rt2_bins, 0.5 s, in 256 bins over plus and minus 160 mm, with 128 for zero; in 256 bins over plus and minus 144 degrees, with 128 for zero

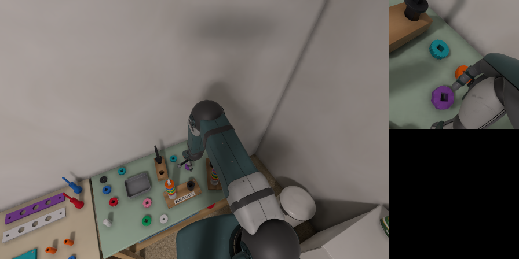R 542 134 72, -21 -6 -97, 94 24 -22, 40, tips 15 10 124, 15 85 126, 7 44 74. Base. Camera 15 164 1055, 62 -8 -78, -12 -99 0

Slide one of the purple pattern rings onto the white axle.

0 145 129 113 121 116 142 168 128 133 128 128 122 128 127 128 129 128 128 128
